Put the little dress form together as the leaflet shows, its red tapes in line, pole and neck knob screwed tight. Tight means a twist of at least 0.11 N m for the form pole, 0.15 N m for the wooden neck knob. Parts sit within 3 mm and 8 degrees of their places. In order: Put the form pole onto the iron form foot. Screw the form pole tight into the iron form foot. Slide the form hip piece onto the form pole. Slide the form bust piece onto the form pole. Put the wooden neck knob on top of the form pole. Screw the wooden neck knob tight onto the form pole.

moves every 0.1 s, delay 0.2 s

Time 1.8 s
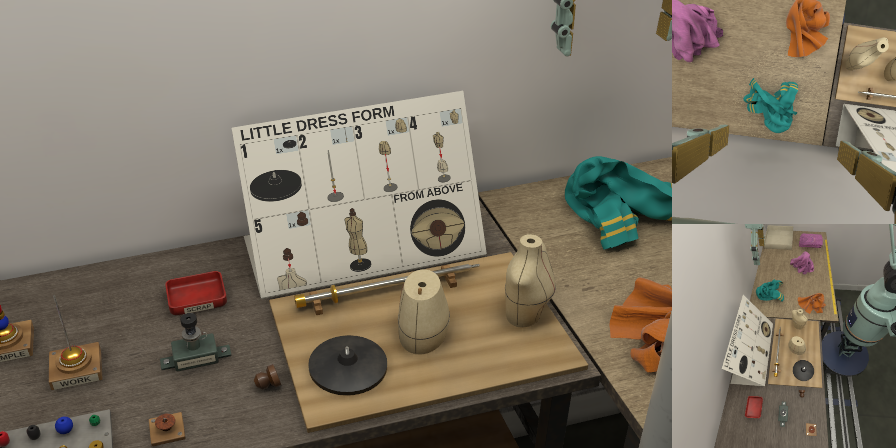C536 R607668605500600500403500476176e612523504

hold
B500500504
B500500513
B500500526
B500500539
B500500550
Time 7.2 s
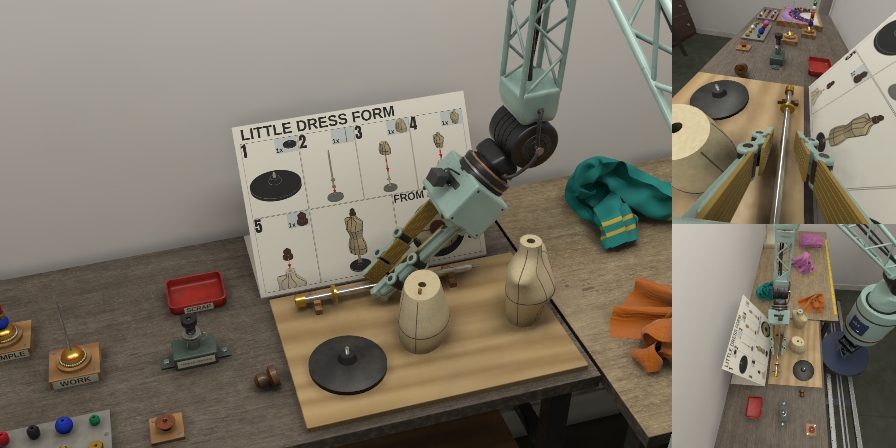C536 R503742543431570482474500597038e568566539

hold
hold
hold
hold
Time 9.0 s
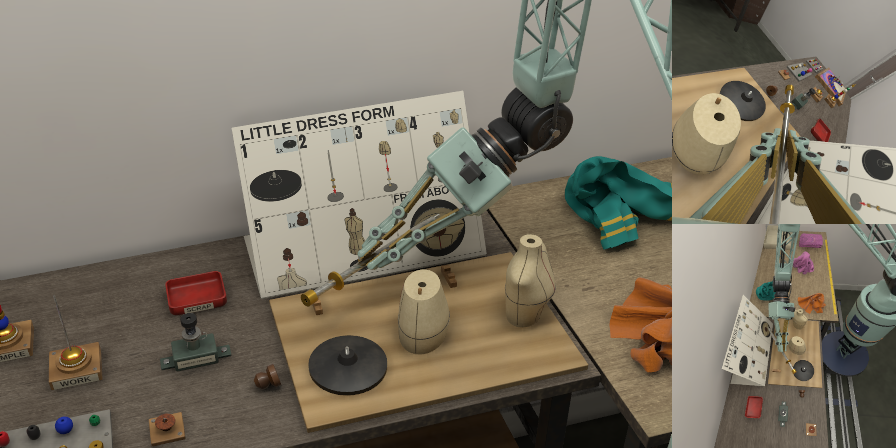C536 R500722533422554469438439549011e573560536

R495487486522473518500
R495486486522473518500
R495486487522474517500
R495486486523474517500
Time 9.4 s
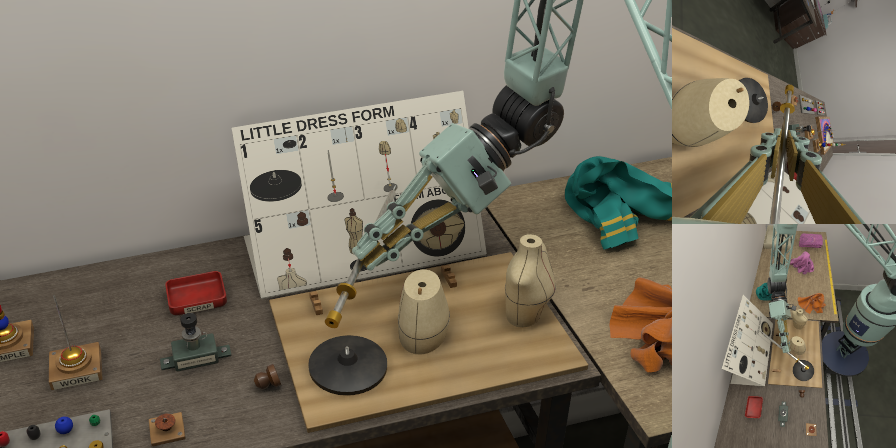C536 R498716527424547454448414498011e571562537

R494486486523474517500
R495486486522473517500
R495487486522473517500
R495487487522474517500
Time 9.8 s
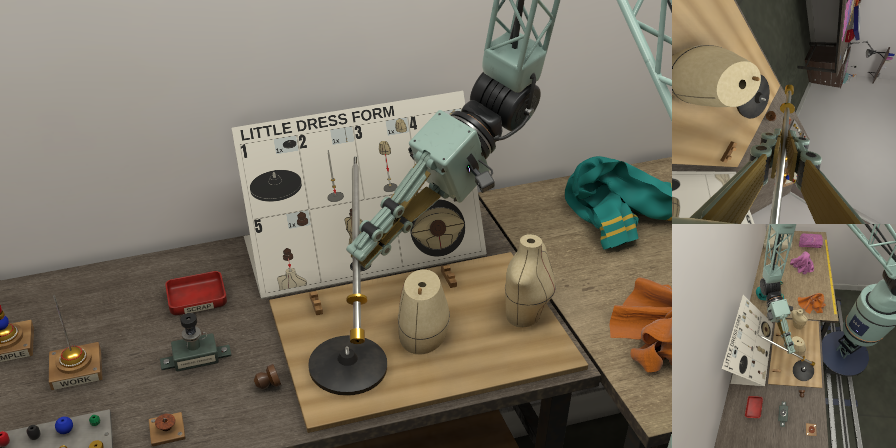C536 R496709520436547440487416448011e566559533

R495486486522474517500
R495486486523473517500
R495486487523473517500
R496486487523474517500
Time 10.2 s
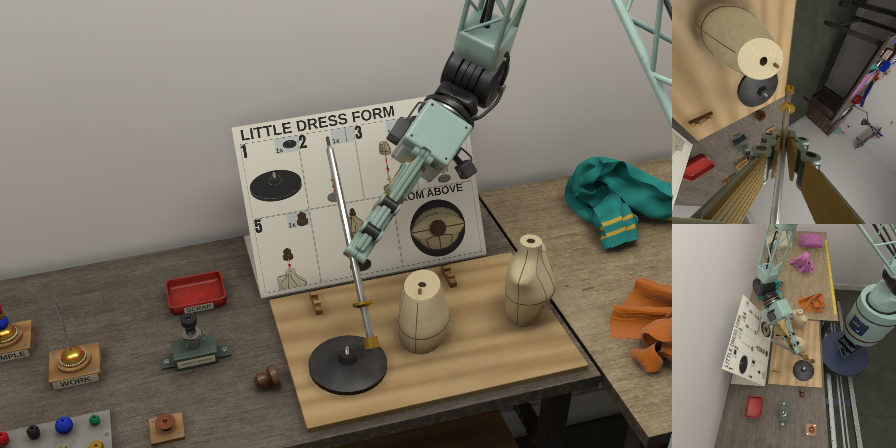C536 R494704515447553434528437428011e560553525

R496486486523474517500
R495486486523474516500
R494486485522474515500
R494492482518478513500
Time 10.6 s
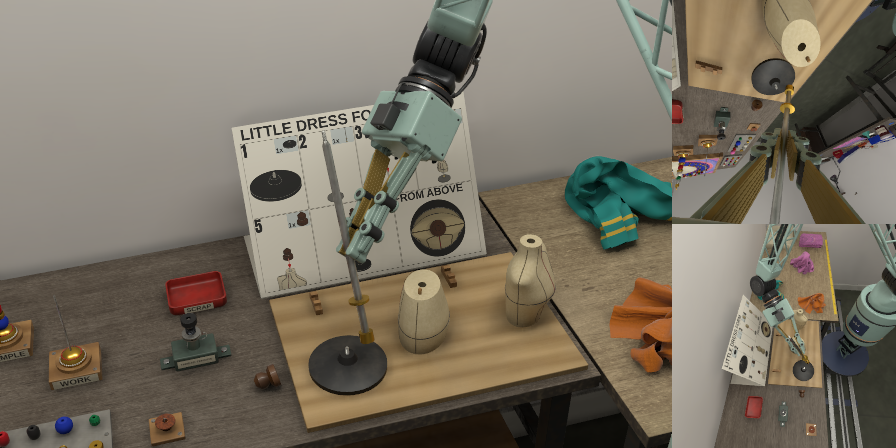C536 R492698509458563435569476432011e557542512

R493500481513484510500
R495508488506492505500
R499511496
R500508501
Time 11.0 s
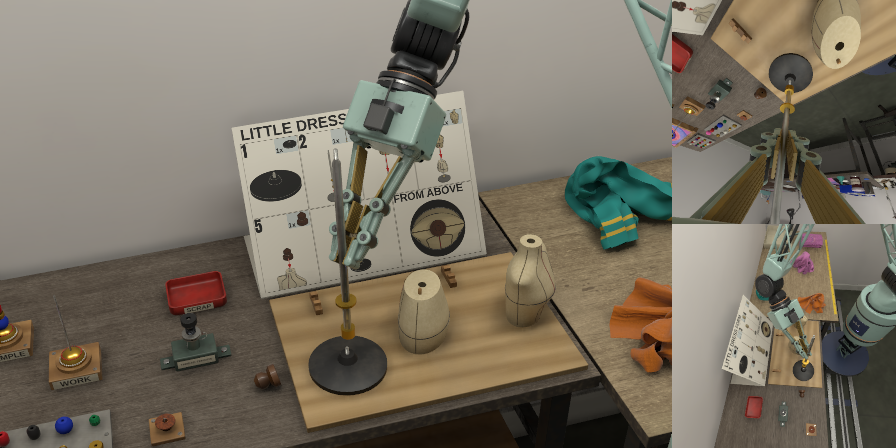C536 R490697502464571440586500449011e554536502

hold
hold
hold
hold
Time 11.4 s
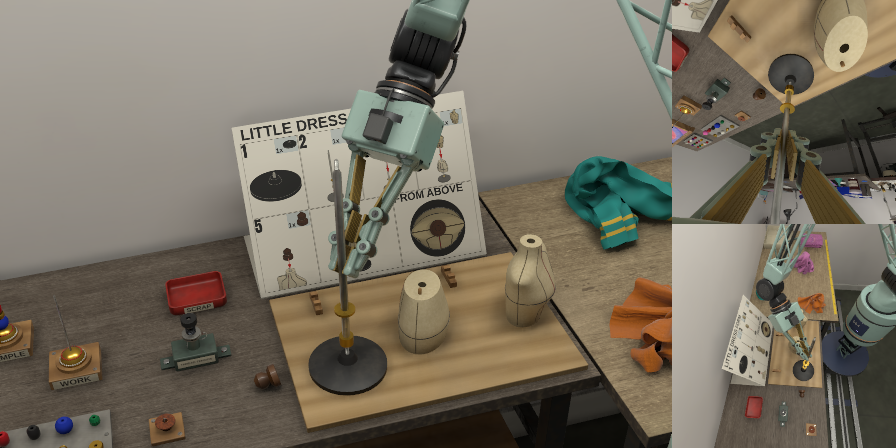C536 R490700502464570439586500449011e553538504

R501501500
R501502500500500501500
R501503500
R500504500
R500505500501500500500
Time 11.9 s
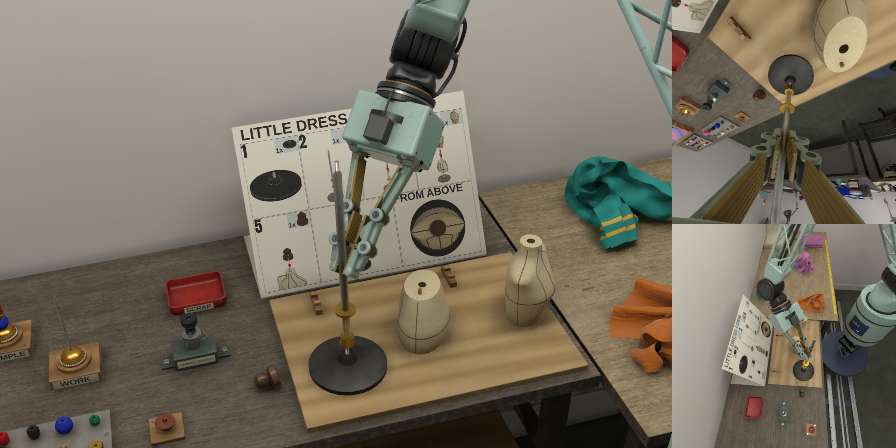C536 R490700502463570439586501449011e553538504

R500505500
R500504500
R500505500
R500505500
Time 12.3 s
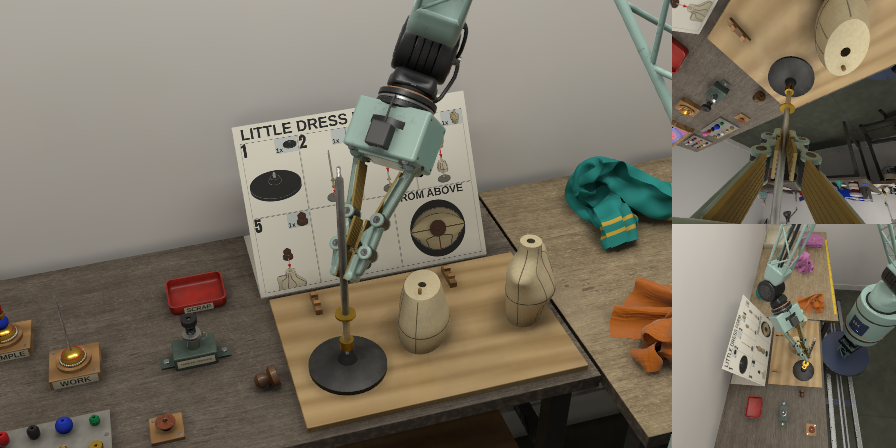C536 R490702502463571440586501449011e552539505

R500504500
R500503500
R500500500
hold
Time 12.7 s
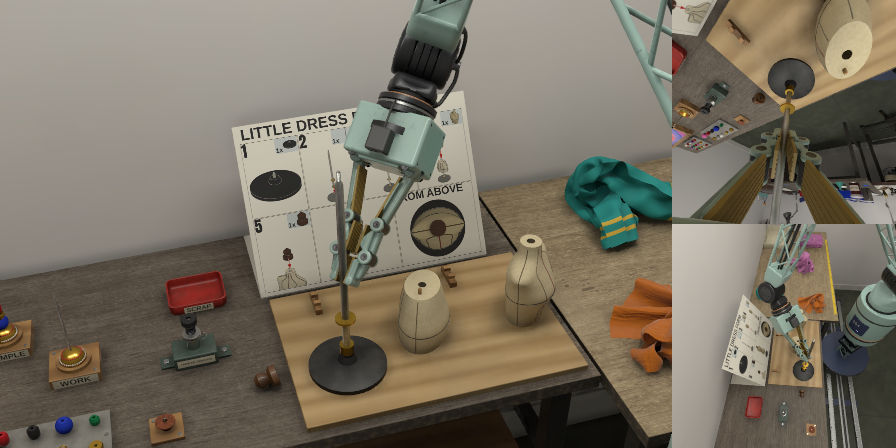C536 R490704502463570439586501449011e552540506

hold
hold
hold
hold
R500500500500500500529
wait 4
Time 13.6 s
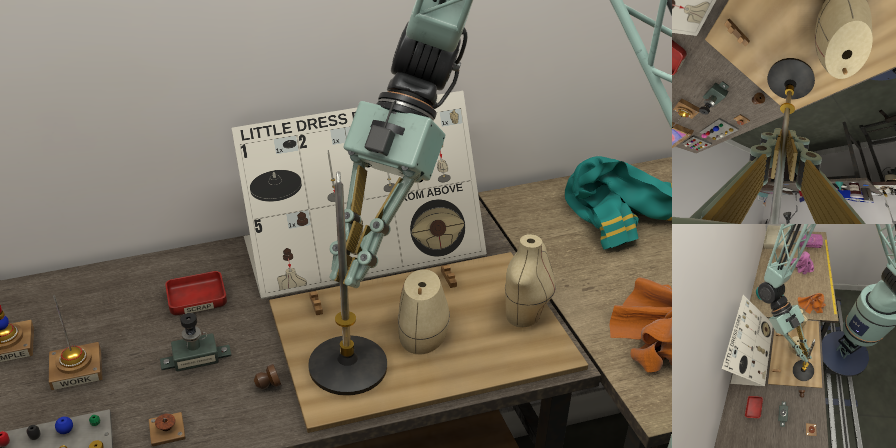C536 R490704502463571440586501449020e552540506

hold
hold
R500496500501499500500
R500489499502497499500
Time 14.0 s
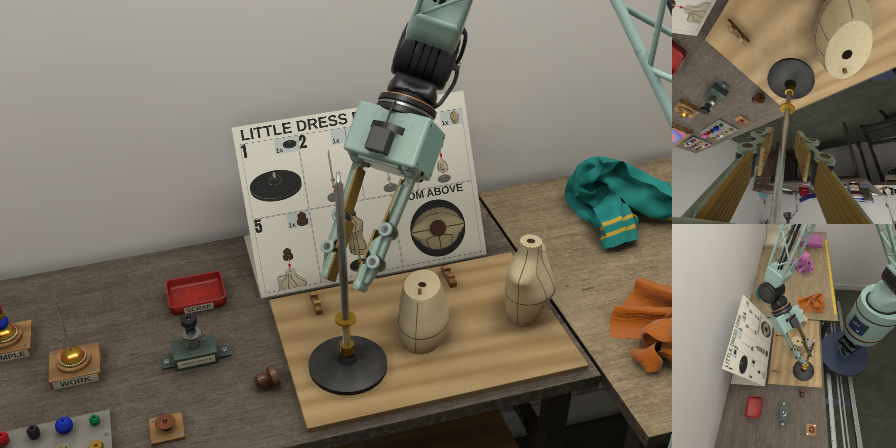C536 R490704502463571440586501449040e552540506

R499482498506490497500
R499479498512481494500
R499477497516474493500
R498476498519471494500
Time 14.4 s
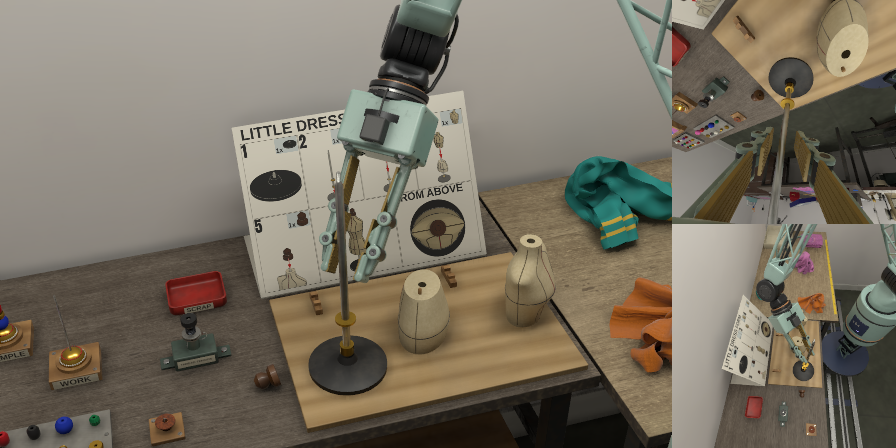C536 R490698501475577442593502462040e551534497

R498476499521470496500
R499475498522468498500
R499474498522468500500
R498474498522468503500
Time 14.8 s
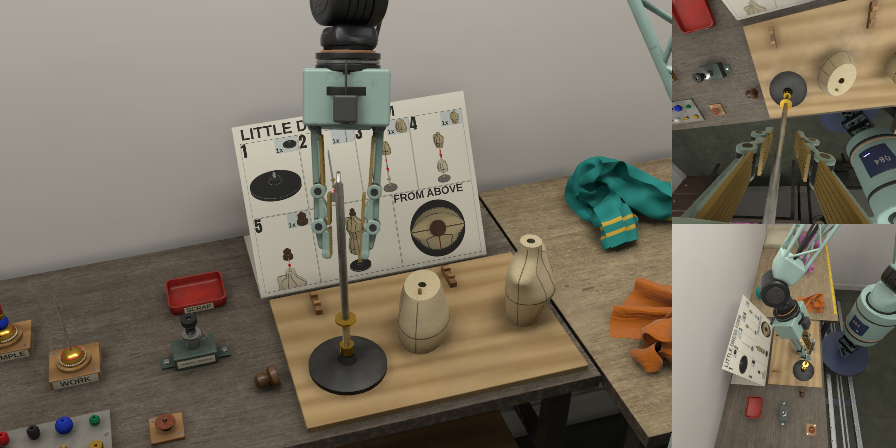C536 R489686500502594466599502513040e548523475

R498473498521469505500
R498471497520470507486
R498473498514478506500
R499477497506490503500
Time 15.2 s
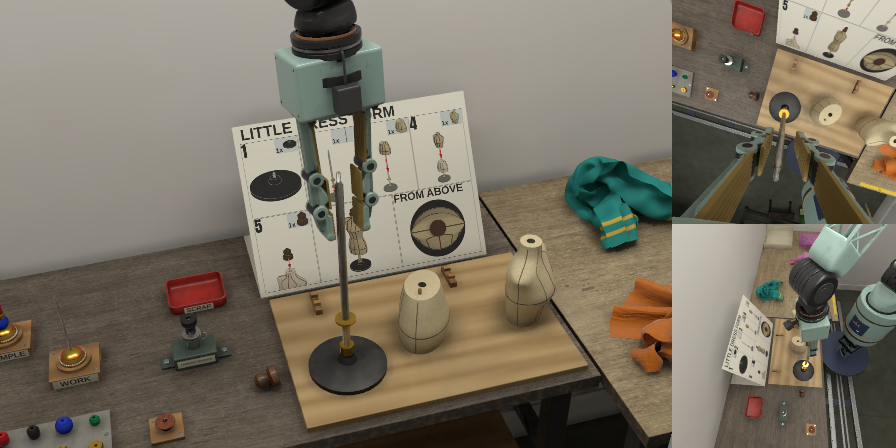C536 R489676499503600494586501551040e557512453

R498486500501498501500
hold
R500499501500500500500
R500501500
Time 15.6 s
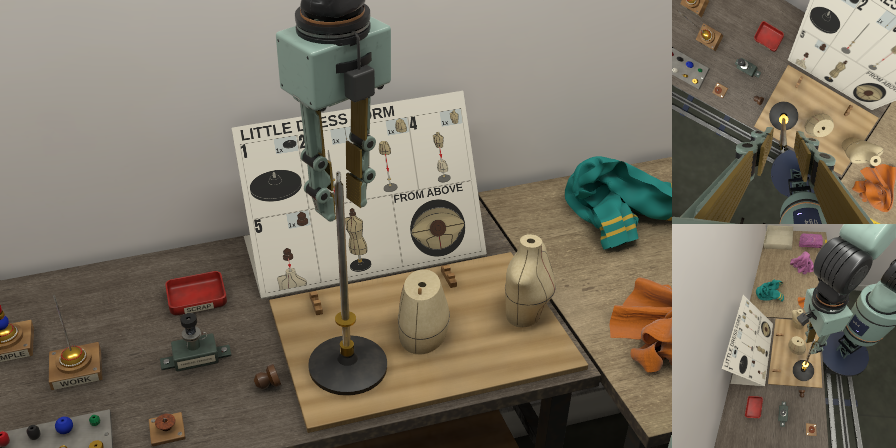C536 R488668499500600500581500559035e563508447

R500500499
hold
hold
R500500500500499500495
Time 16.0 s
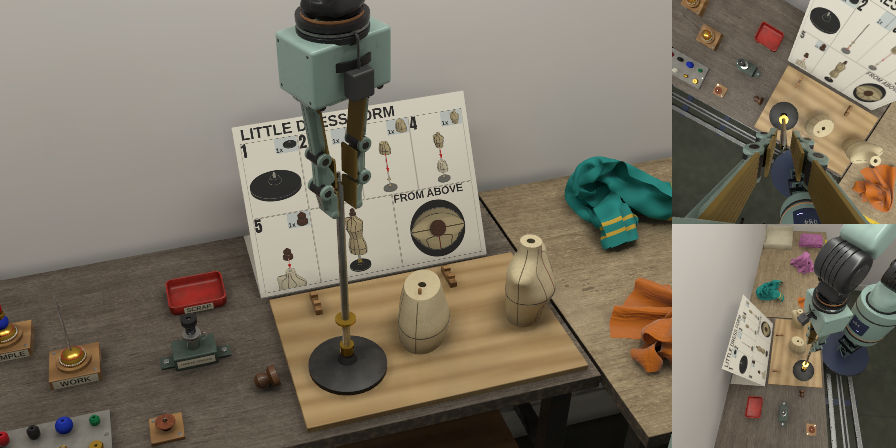C536 R488669499500600500581500559026e563508447

R500500500500491500500
R499500500499484500476
R499499500499488500500
hold
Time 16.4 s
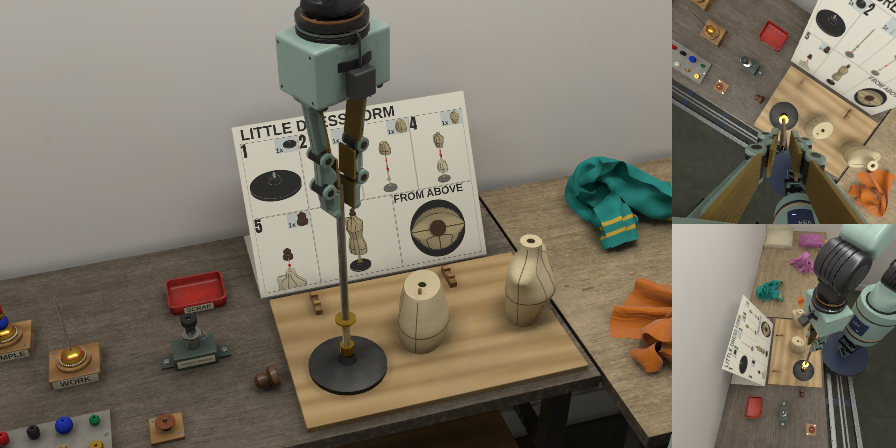C536 R488669499500600500573500569012e563509447

hold
R500500500501503500500
R500500500501517500500
R500500500500532500500
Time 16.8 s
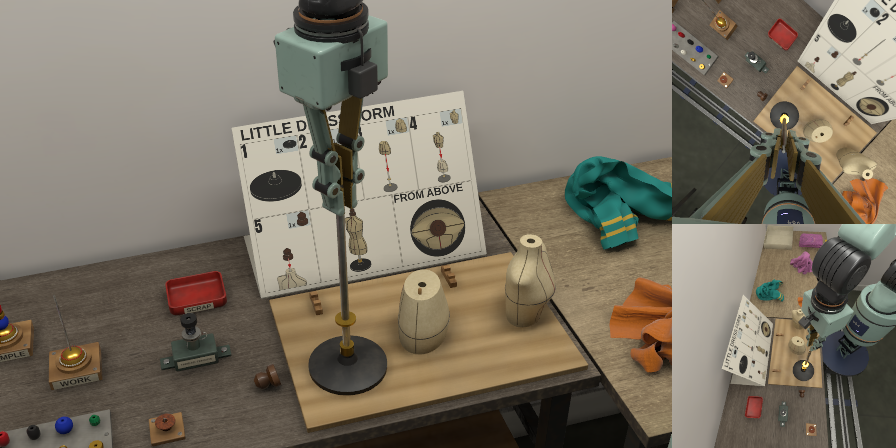C536 R488669499500600499571501570011e563509447

R500500500500538500500
R500500500500539500500
R500500500500539500500
R500500501500540500500
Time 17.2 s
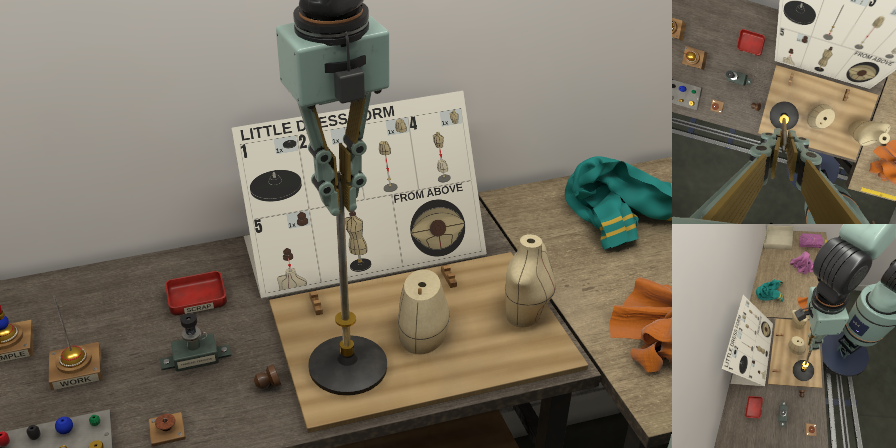C536 R488669498500600500597500524011e563508447

R500500500500540500500
R500500500500539500500
R500500500500539500500
R500500500500539500500
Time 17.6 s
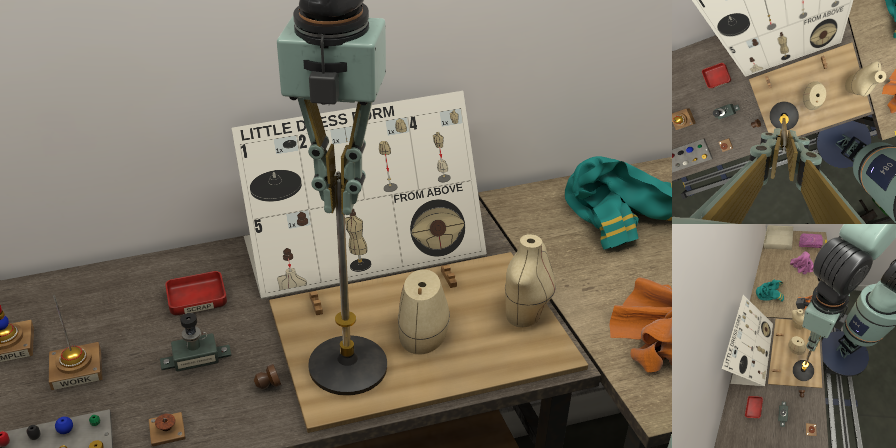C536 R488669499500600500593500464011e563508447

R500500500500539500500
R500500500500539500500
R500500500500540500500
R500500500500540500500
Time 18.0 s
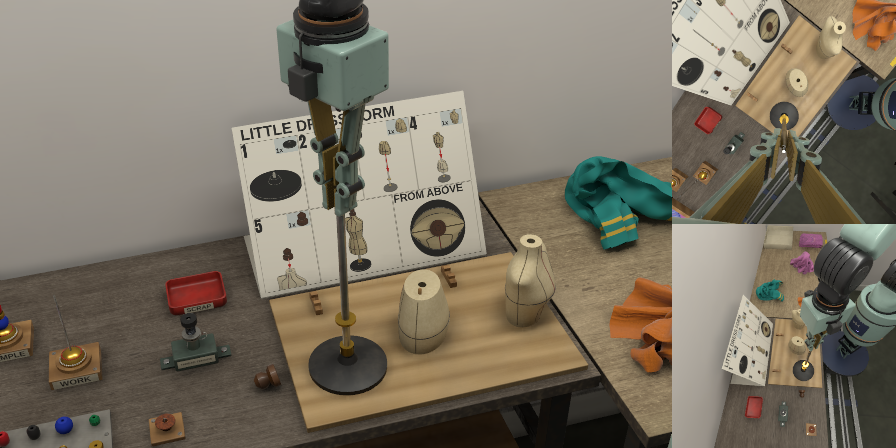C536 R488669499500600500557500418011e563508447

R500500500500539500500
R500500500500539500500
R500500500500539501500
R500500500500539501500
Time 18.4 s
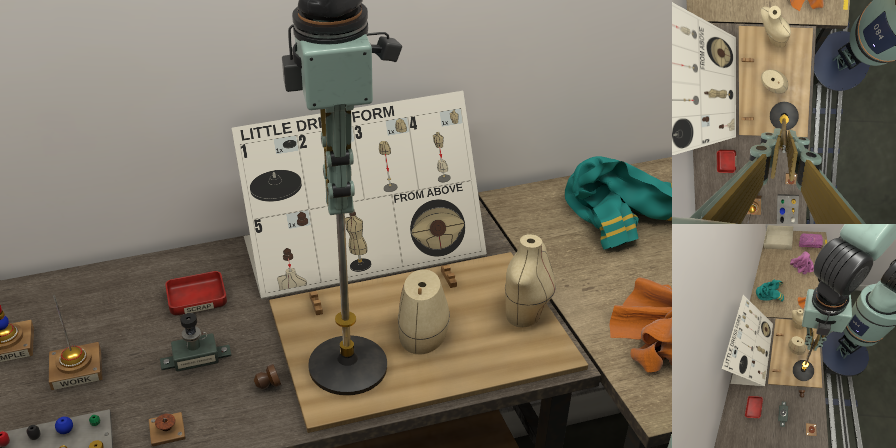C536 R488669499500600500500500400011e563509447

R501500500500540500500
R500500500500540500500
R500500500500539500500
R500500500500539500500
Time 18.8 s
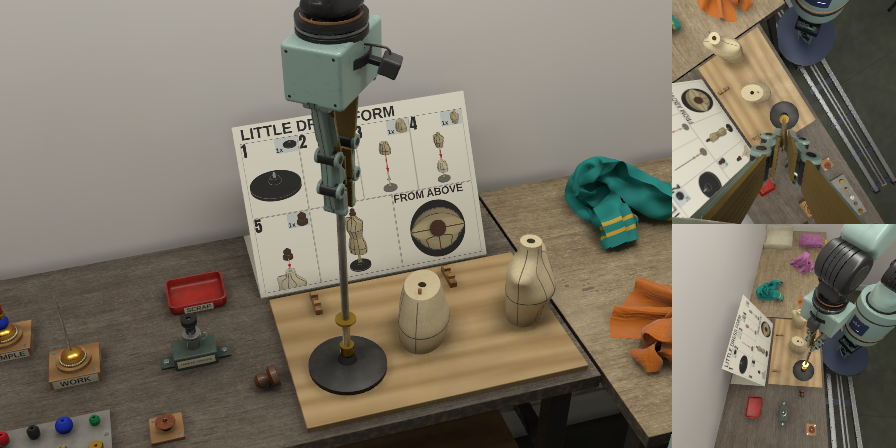C536 R488669499500600501442500418011e563508447

R500500500500539500500
R500500500500539500500
R500500500500539500500
R500500500500540500500
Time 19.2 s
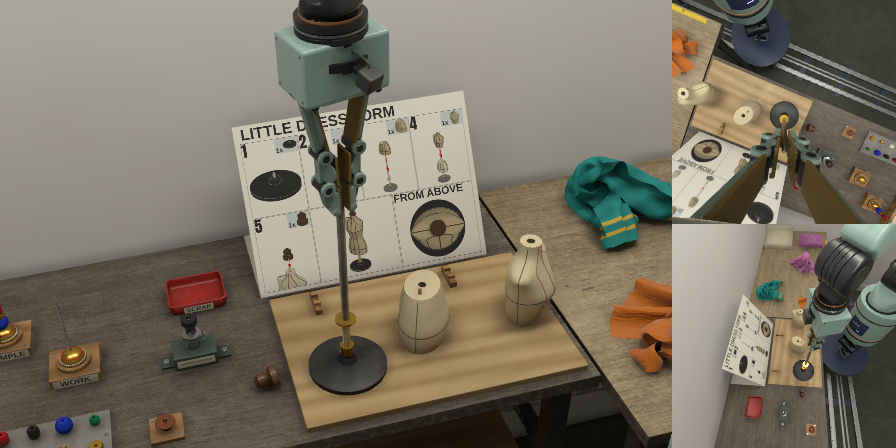C536 R488669499500600501406500465011e563509447

R500500500500540500500
R500500500500539500500
R500500500500540500500
R500500500500541500500
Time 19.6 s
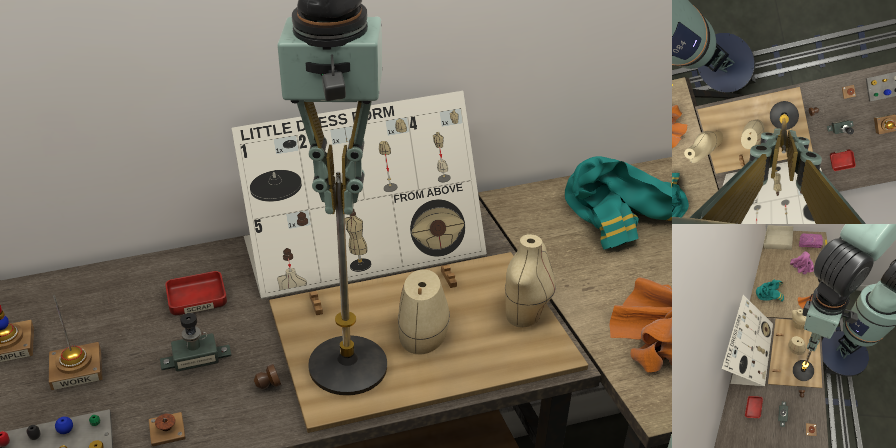C536 R488669499501600500403500524011e563509447

R500500500500541500500
R500500500500541500500
R500500500500541500500
R500500500500541501500
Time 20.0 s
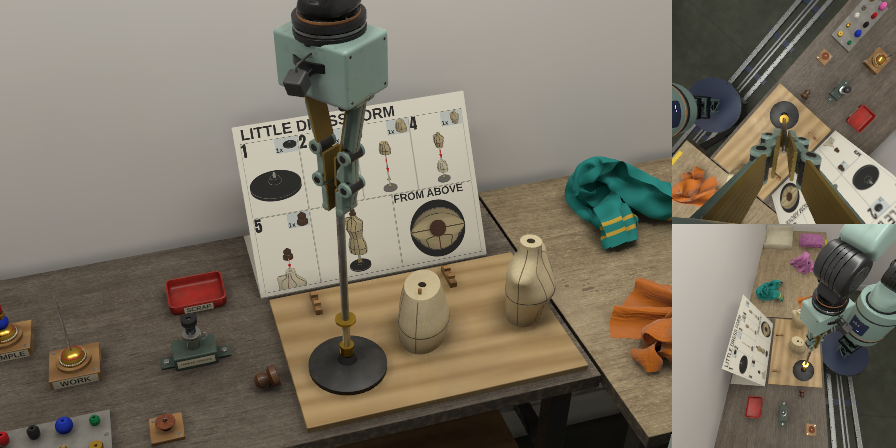C536 R488669499501600500436500577011e562509447

R500500500500540501500
R500500500500541500500
R500500500500541500500
R500500500500541500500
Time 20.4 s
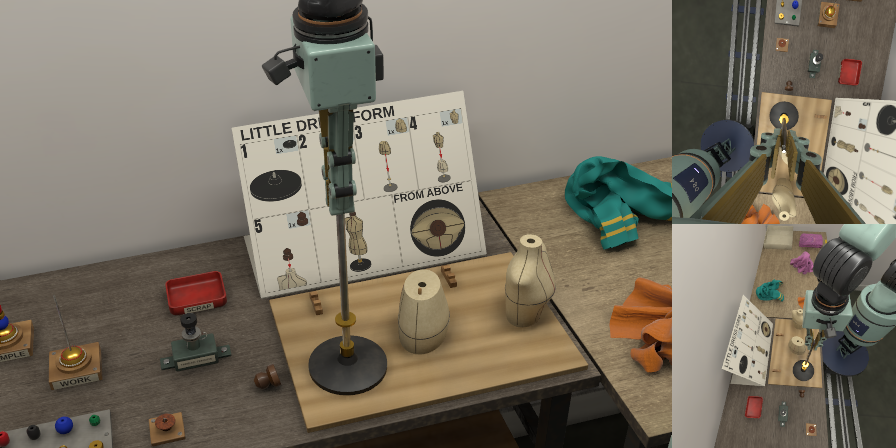C536 R488669499500600500501500600011e563509447

R500500500500536500500
R500500500500520500500
hold
hold
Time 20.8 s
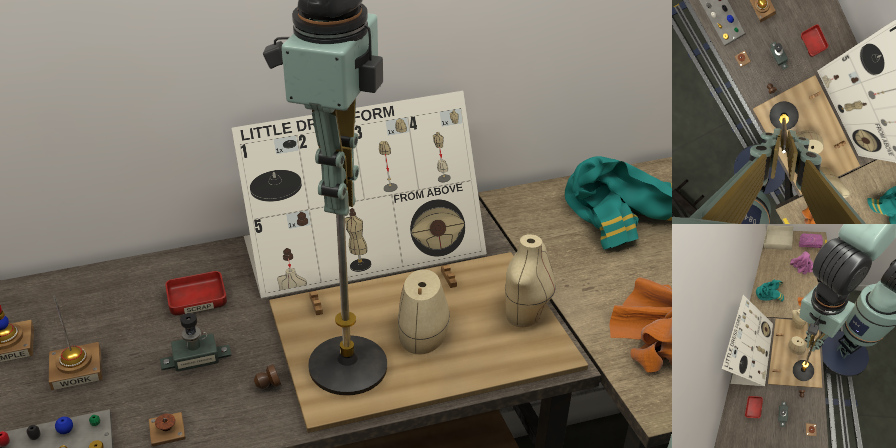C536 R488669499500600500541500591011e563509447

R500500500500483500510
R500500500500466500500
R500500500500460500500
R500500500500459500500
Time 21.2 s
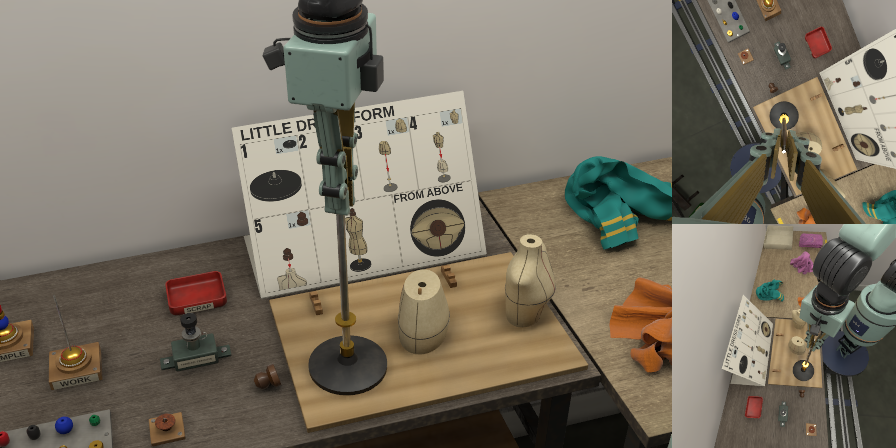C536 R488669499500600500517500599019e563509447

R500500500500459500500
R500500500500460500500
R500500500500460500500
R500500500500460500500
